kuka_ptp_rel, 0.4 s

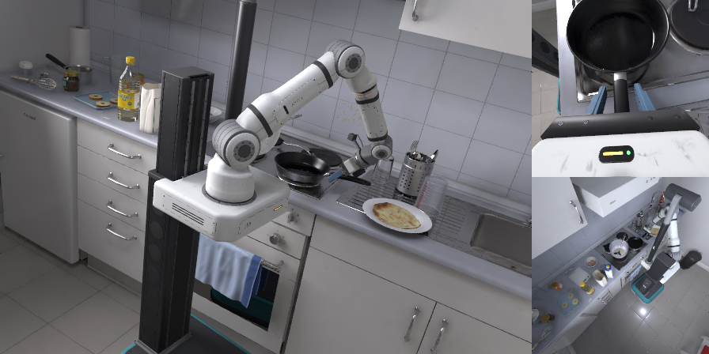R joints -62 45 102 -140 -61 -146, 177 480 58, -64 1 -77, 2 100 0, 50. Torso joints 592. Base. Camera 824 -1053 771, -47 77 -42, 80 58 16

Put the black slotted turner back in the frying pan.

PTP_REL {A1 0.52, A2 -3.05, A3 -1.28, A4 -1.71, A5 -3.56, A6 2.82}
